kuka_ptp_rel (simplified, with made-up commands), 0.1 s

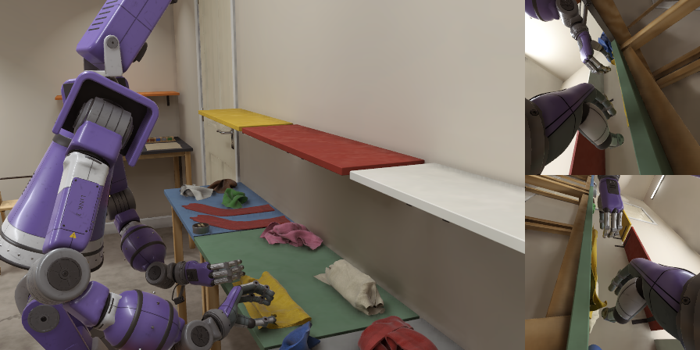R joints -11 32 -4 89 -14 45 -23, 366 -258 44, 97 0 -26, 12 89 45, 35, tips 15 22 124, 21 72 126, 4 72 125, -13 72 122. L joints 22 26 -73 82 -127 -52 63, 361 -15 45, 100 0 8, 2 97 -23, 40, tips 15 -20 124, 21 -75 125, 4 -74 125, -13 -75 122. Torso joints 491. Base. Camera 17 -1287 605, 31 93 -22, 95 -32 -2

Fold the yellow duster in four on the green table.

R: PTP_REL {A1 -0.69, A2 0.31, A3 0.17, A4 0.66, A5 0.14, A6 -0.45, A7 0.30}
R: GRIP(35.1)
L: PTP_REL {A1 -0.58, A2 0.77, A3 0.43, A4 1.56, A5 0.83, A6 1.19, A7 -0.87}
L: GRIP(40.4)
